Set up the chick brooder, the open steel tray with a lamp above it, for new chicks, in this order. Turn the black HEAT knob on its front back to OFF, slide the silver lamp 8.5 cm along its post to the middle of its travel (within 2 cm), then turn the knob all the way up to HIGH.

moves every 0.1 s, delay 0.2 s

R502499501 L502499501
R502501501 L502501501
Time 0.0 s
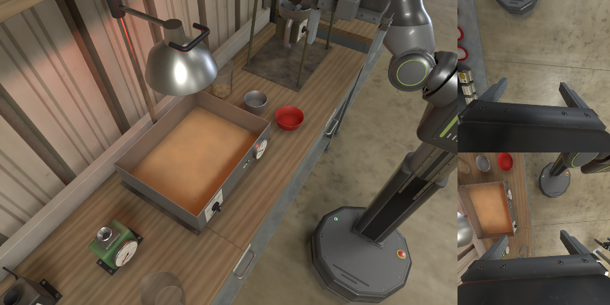C554 R552595381500600500583500444110e580556448 L631717225500600500583500444110e677681279

R502507501e500505496 L501506500e498505499
R502513501e501512496 L501513500e498512498
R502518500e501517496 L501519500e499518499
R502523500e499520498 L502523500e499520500
R502526501e497522499 L502526501e499521500
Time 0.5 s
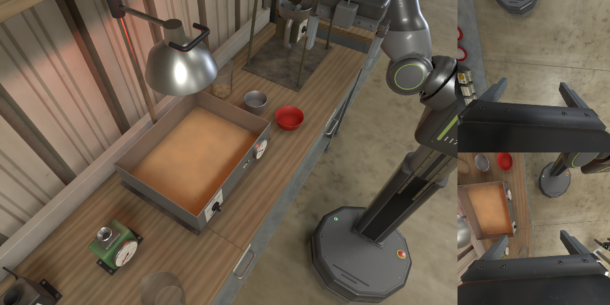C554 R552600381500600500583500444110e580559448 L631721225500600500583500444110e677684279

R502523501e499520498 L502523501e499520500
R502519501e501518496 L501519501e499519499
R503520501e501518497 L502519500e499519499
R503520501e500518497 L502520500e499519499
R502519501e501517496 L502519500e499518499
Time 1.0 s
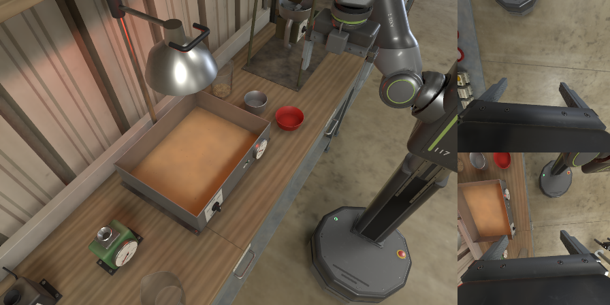C554 R552613381500600500583500444110e579571448 L631734225500600500583500444110e677697280

R502519501e501517496 L501519501e498518499
R502519501e501517496 L501519501e499518499
R502518501e501517496 L501519501e499518499
R502518501e501517496 L502518500e499518499
R502515501e503516495 L502515500e499517498
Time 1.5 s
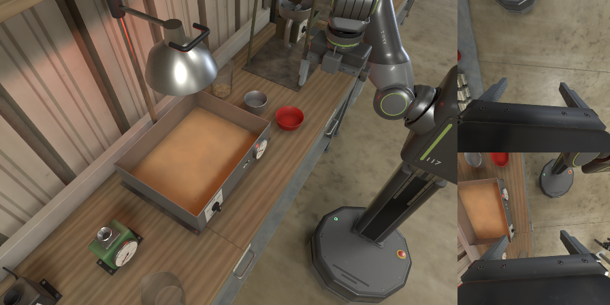C554 R553624381500600500583500444110e579583448 L631746225500600500583500444110e677708280

R502510500e504511494 L501509500e498513497
L501503501
hold
hold
hold
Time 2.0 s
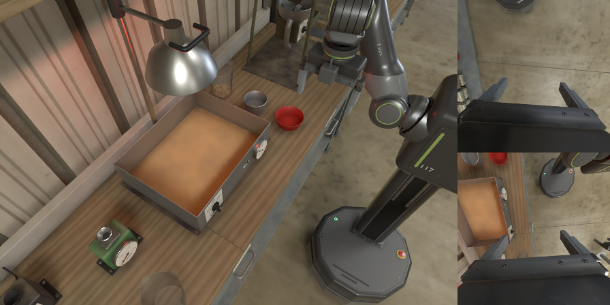C554 R553630381500600500583500444110e580591448 L631752225500600500583500444110e677716279

hold
hold
R501501500
R499502498498500500500
R496504496497501500500
R493507494495501499500
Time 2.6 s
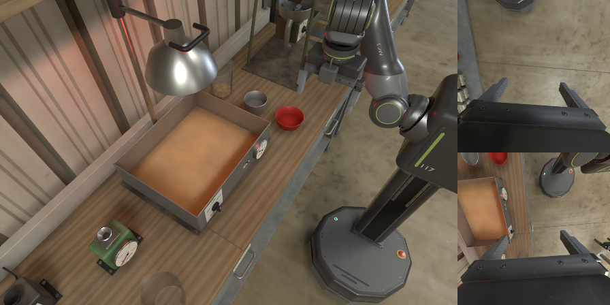C554 R552630381500600500583500444110e580591448 L631752225500600500583500444110e677716279

R490510490494501498500
R487513488492501498500
R486515485491502498500
R485517482489503497500
R484519480488503497500
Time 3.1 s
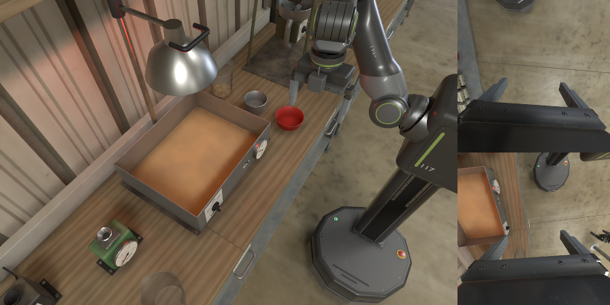C554 R547635376503599490582492443110e572595449 L632752225500600500583500444110e677716279

R483521477487504496500
R482522475485505495500
R482523473484506494500
R483524471483507493500
R484525470482508492500
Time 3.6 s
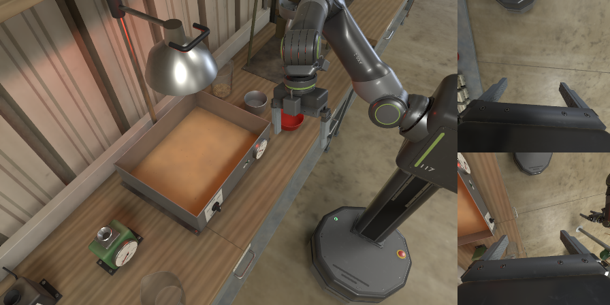C554 R537647363510594466576471442110e557608450 L631752225500600500583500444110e677716279

R485525470481509491500
R485525470480510489500
R486524470479511488500
R486524471479512487500
R488523473479513486500
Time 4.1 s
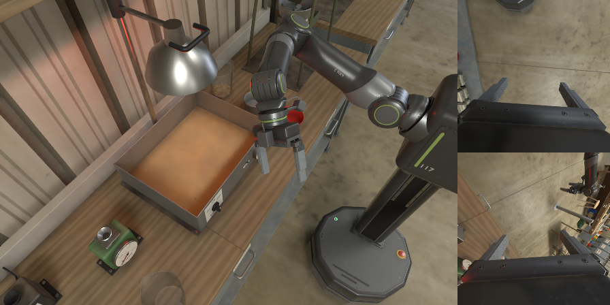C554 R527661345518574435558439447110e541632449 L631752225500600500583500444110e677716279

R488522475479513485500
R488521477479514484500
R488521480479515482500
R489520483479515482500
R489520487479516482500
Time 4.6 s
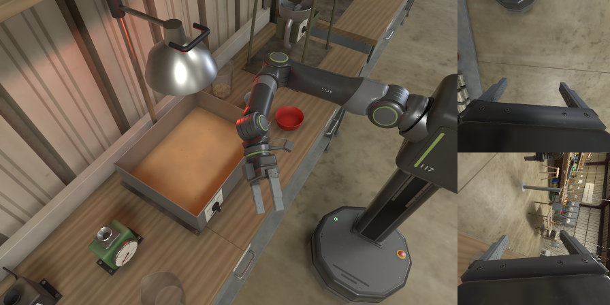C554 R519674328515537408524409467110e535664448 L631752225500600500583500444110e677716279

R489520491479517481500
R489520496480516481500
R490520500481516481500
R490522503481517481500
R491523507481517481500
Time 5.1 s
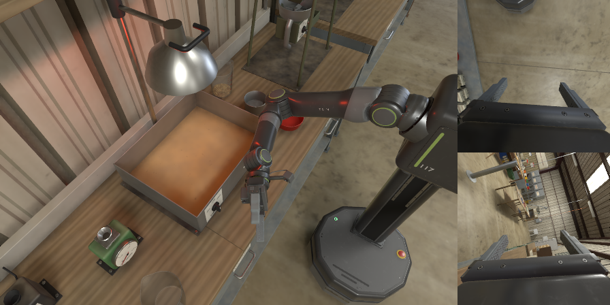C554 R512686321492497400482402505110e542699444 L631752225500600500583500444110e677716279

R491525511482517480500
R491530517482517477500
R492534522481517475500
R493537526482517475500
R496539527483517476500
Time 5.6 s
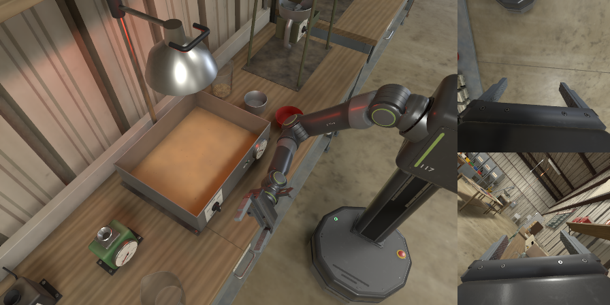C554 R506700325454475415453425547110e561725439 L631752225500600500583500444110e677716279

R500539527484517478500
R503538526486517480500
R505535524488515483500
R507532522489514485500
R508528521491512487500
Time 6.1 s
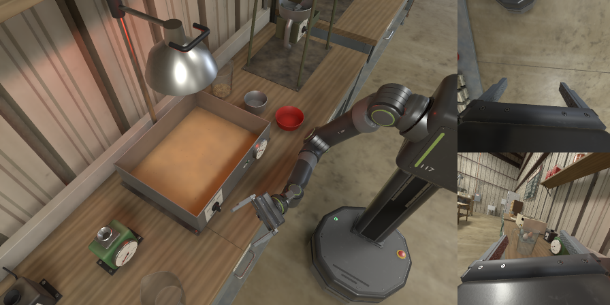C554 R504722340420482443450469581110e584739435 L631752225500600500583500444110e677716279

R509524518492510489500
R509520515494509491500
R507516512496507493500
R505510508497505495500
R504505505498503498500
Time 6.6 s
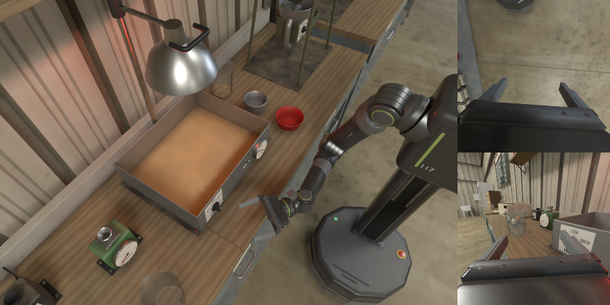C554 R507737351407496464465494593110e598744432 L632752225500600500583500444110e677716279

R502502502499501499500
hold
hold
hold
hold
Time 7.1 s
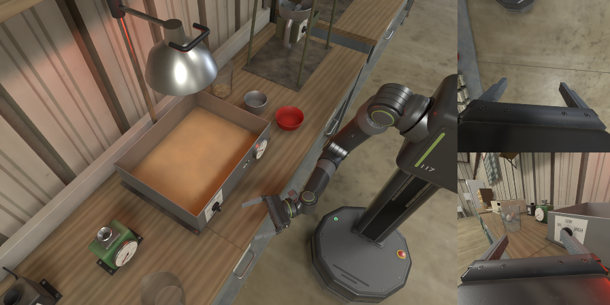C554 R509741353405500469469498595110e601745432 L632752225500600500583500444110e677716279

hold
R502498501
hold
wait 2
R498501502500504499460
R495503503499508498460
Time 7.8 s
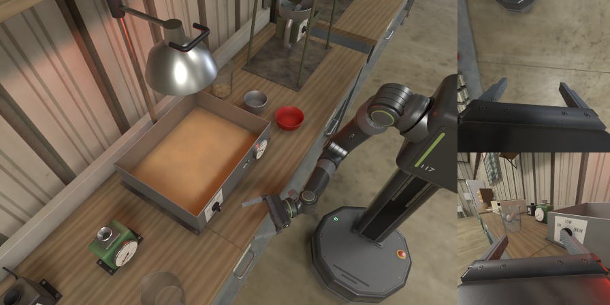C554 R509740353405500469469498595110e601745432 L632752225500600500583500444110e677716279

R494503503498511497460
R495502505498514496500
R497501505498516496460
R498502506498517495460
R499503506498517495464
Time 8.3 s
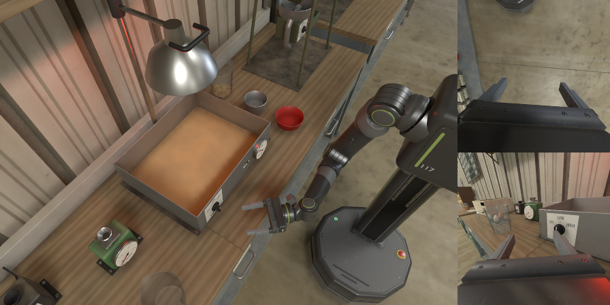C554 R506742355401504488488502599073e600746424 L632752225500600500583500444110e677716279

R498504505498517495500
R495505505498517494500
R492506506498517493500
R488506508499517493500
R485506511500517494500
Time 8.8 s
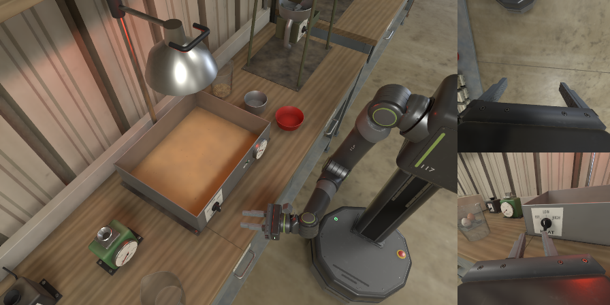C554 R503745357403515520521505598034e596747409 L632752225500600500583500444110e677716279

R481505514500518495500
R478503517500517495500
R476502519500513497500
R476502520500508498500
R480503517500504499500
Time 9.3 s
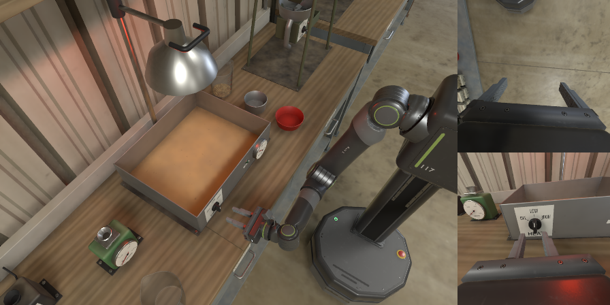C554 R494748363416524548549501587034e579742399 L632752225500600500583500444110e677716279

R486503513
R493501507
hold
hold
R501499499500500500466
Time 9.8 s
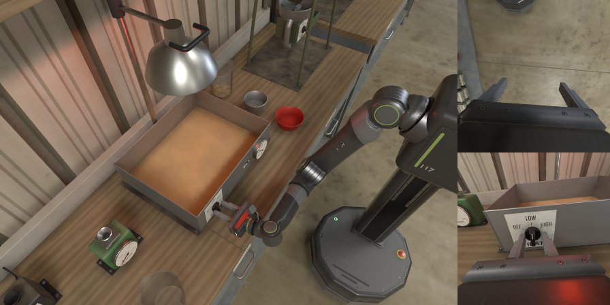C554 R483750371420525555556500583034e570738401 L631752225500600500583500444110e677716279

R501499500
hold
hold
hold
hold
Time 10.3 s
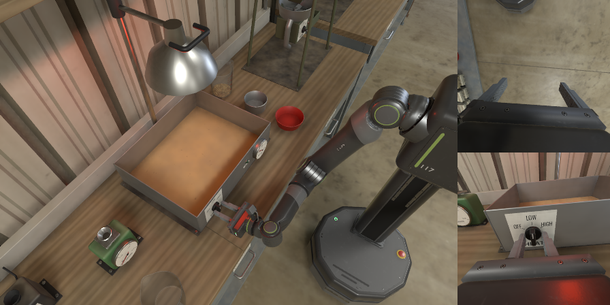C554 R483750370420525555556500583033e570738401 L631752225500600500583500444110e677716279

hold
hold
L502499501
R502499501503500498500
R502499501506500496500
R502499501508500494500
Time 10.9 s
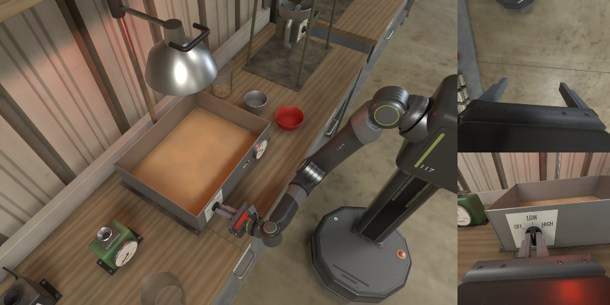C554 R483750370420526554556500583010e570738401 L631752225500600500583500444110e677716279

R502499501511500492500
R503499502513501491500
R503499502513501490500
R503499502514501490500
R503499502514501490500
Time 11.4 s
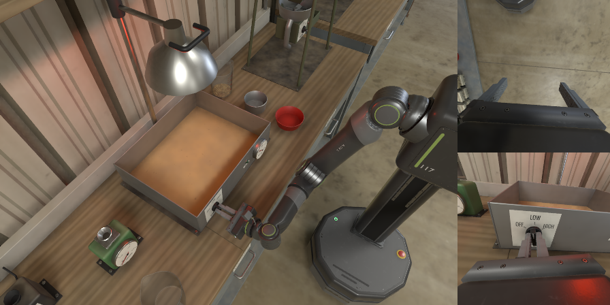C554 R483750370423525558554479581010e569737398 L631752225500600500583500444110e677716279

R503499502514501490500
R503499502514501490500
R503499502514501490500
R503499502514501490500
R503499503514501490500
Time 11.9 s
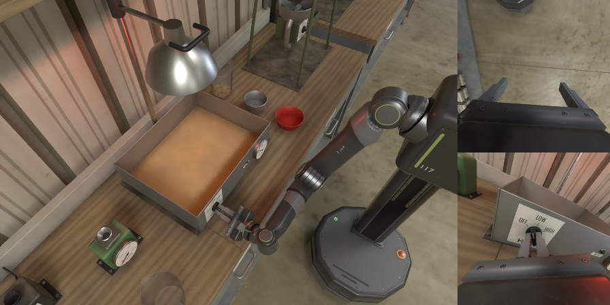C554 R483750370427522564548449572010e568736394 L631752225500600500583500444110e678717280

R503498503514501490500
R503498503514501490500
R504498503514501490500
R504498503512501492500
R504498503510501493500
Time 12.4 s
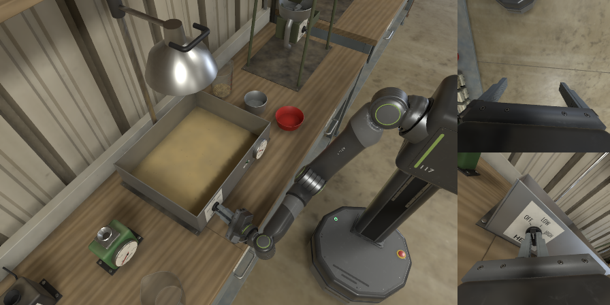C554 R483750370430517570536424554010e567735390 L631752225500600500583500444110e678717280

R504498503508501495500
R504498503506501496500
hold
hold
R504498503503501498524
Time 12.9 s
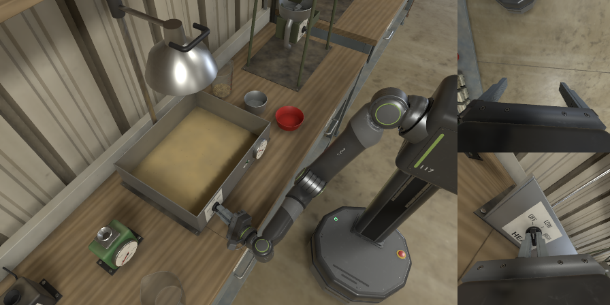C554 R483750370432513572528413541010e566734388 L631752225500600500583500444110e678717280

hold
hold
hold
R501499500
L500500500
R502499499
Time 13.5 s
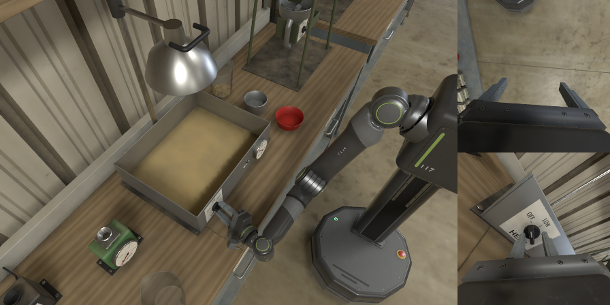C554 R484750371433512573527412539034e566734388 L632752226500600500583500444110e678717280

R510498494
R517496488
R516484482
R512471478501498500500 L502499500
R509461478502497500500
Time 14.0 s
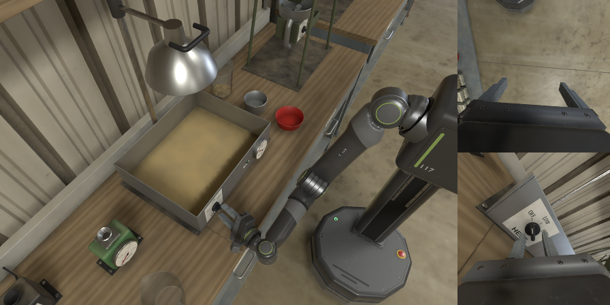C554 R487749367433512573526412539034e569735386 L631752225500600500583500444110e677716279

R509456479502498500500
R509453482502498500500
R509451486502498501494
R510450491502499501500
R510449495503500500500
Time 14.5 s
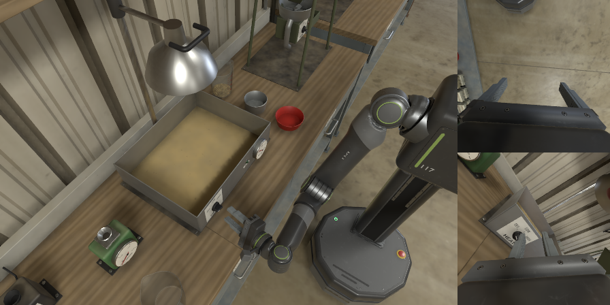C554 R493729356430510570524410537034e570733379 L631752225500600500583500444110e677716279

R510450500503500499500
R510450505503500500500
R508451512504499500500
R503452519505499500500
R496455525507500501500
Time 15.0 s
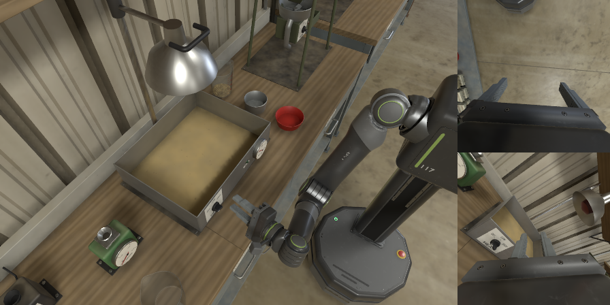C554 R498701354429507570523409533028e567730374 L632752225500600500583500444110e677716279

R489459529509500501500
R483461530510500501500
R480462530510501501500
R479462528510502500500
R480460527510502500500
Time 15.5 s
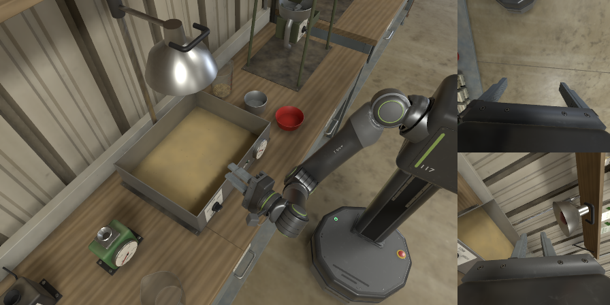C554 R493677367428497569524405520028e553723384 L632752225500600500583500444110e677716279

R482459526510502500500
R484458526509503499500
R487457526508504499500
R490456526508505499500
R492456527507505498500
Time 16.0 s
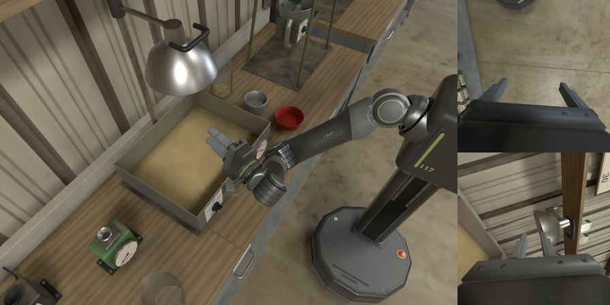C554 R482658380431484570525403503028e538708399 L631752225500600500583500444110e677716279

R494456527506505498500
R497457527506505498500
R499460527505505498500
R501464524504505498500
R503470521503505498500
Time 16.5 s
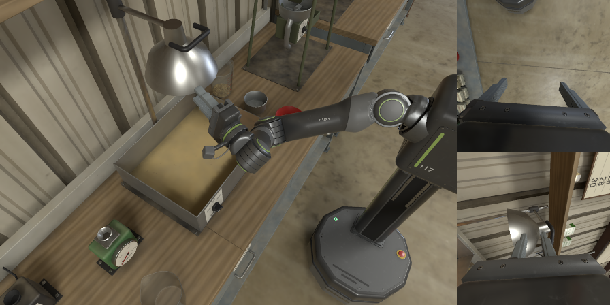C554 R475631396438476574520403486028e528689411 L631752225500600500583500444110e677716279

R504478515502504499500
R503484511501502499500
R503491506
R503496503
hold
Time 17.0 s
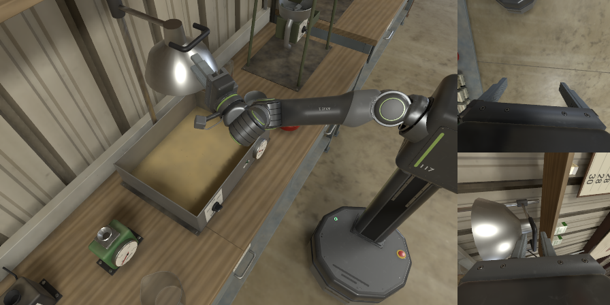C554 R475617406443474578516403479028e526677418 L631752225500600500583500444110e677716279

R502498501
hold
hold
hold
hold
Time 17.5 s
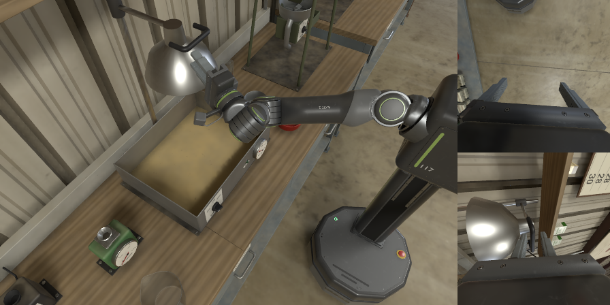C554 R475616407443474578516403479028e526676418 L631752225500600500583500444110e677716279

R503499501
R504499501
R503499501500501500500
hold
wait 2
R499498507
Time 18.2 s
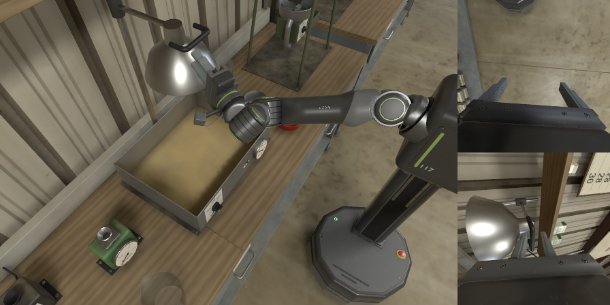C554 R475616407443474578515403479028e526676418 L631752225500600500583500444110e677716279

R495497513
R493496515
R493495514500499500500
R494495513
R496496511 L502500500
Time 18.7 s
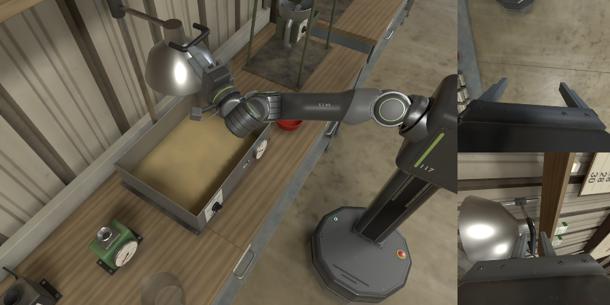C554 R473615410443474578515403479028e526673422 L631752225500600500583500444110e677716279

R499497507
hold
hold
R502499500500500500472
hold
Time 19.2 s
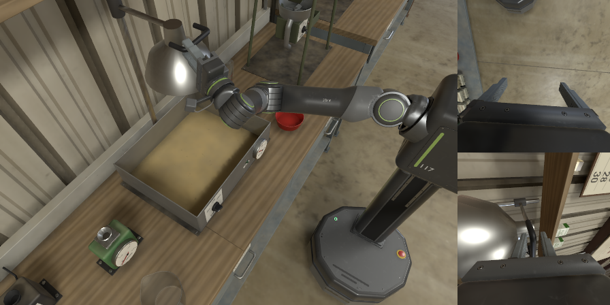C554 R470614415443474578515403479028e527669428 L632752225500600500583500444110e678716279

hold
hold
hold
hold
R503498501
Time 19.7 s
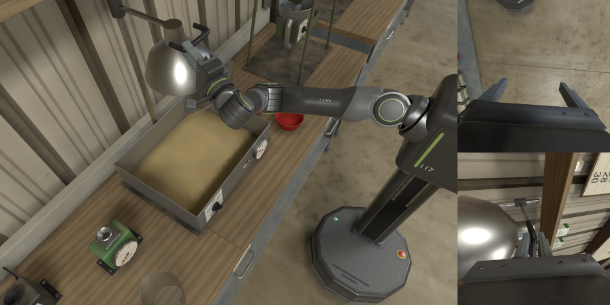C554 R469614415443474578515403479019e527670427 L632752225500600500583500444110e678716279

R503507501
R503518501
R503527501
R503529501
R503529501
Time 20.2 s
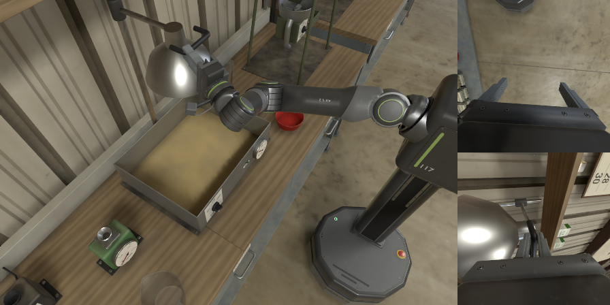C554 R469618415442475578514403479016e527670429 L632752225500600500583500444110e678716279

R503529501
R502526501
R502521501
R502513501
hold
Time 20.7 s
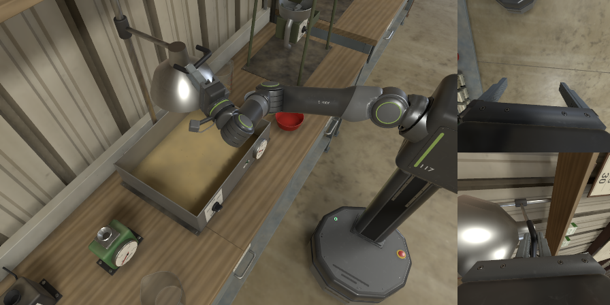C554 R469633415442474577515403479016e530676434 L632752225500600500583500444110e678716279

hold
hold
R503501501500500501510
hold
hold
hold
